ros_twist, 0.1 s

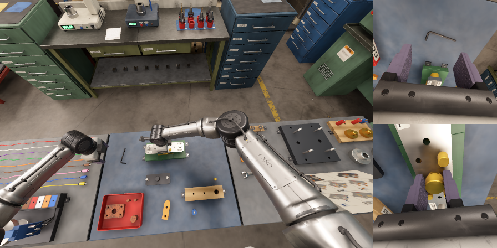R 484 64 948, 0 0 -100, 99 -11 0, 28. L 481 365 1020, 0 0 -100, 99 -11 0, 70. Base. Camera 222 -12 1690, 45 -9 -89, -19 -98 0

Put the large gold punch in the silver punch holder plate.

right_twist: {linear: {x: 0.002, y: -0.001, z: -0.030}, angular: {x: 0.00, y: 0.00, z: 0.00}}
right_gripper: {position: 0.000}
left_twist: {linear: {x: 0.000, y: 0.000, z: 0.000}, angular: {x: 0.00, y: 0.00, z: 0.00}}
left_gripper: {position: 0.070}
cmd_vel: {linear: {x: 0.000, y: 0.000}, angular: {z: 0.00}}
